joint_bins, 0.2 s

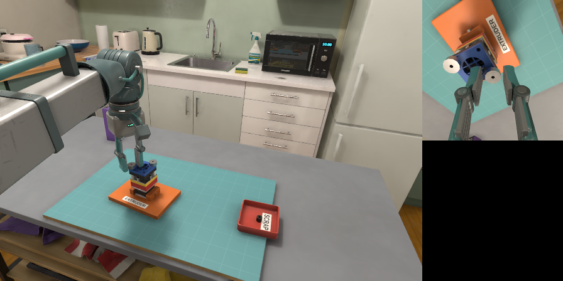R joints -4 96 101 101 0 -96 -53, 707 46 922, 0 0 -100, -84 54 0, 27. Torso joints 585. Camera 258 -292 1271, 85 26 -47, 31 -95 4

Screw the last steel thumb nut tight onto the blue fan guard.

128 128 128 128 128 128 42 72 128
